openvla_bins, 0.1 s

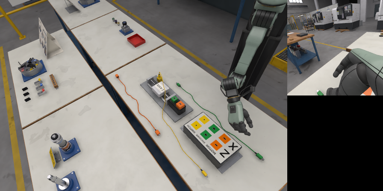R 562 180 938, 66 71 24, -55 68 -49, 19, tips 19 30 148, 20 83 150, 8 53 90, -13 48 79. Base. Camera 1955, -14 -62 -77

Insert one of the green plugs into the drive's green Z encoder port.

138 139 135 131 137 139 42 128 128 128 128 128 128 128 128 128 128 128 128 128 128 128
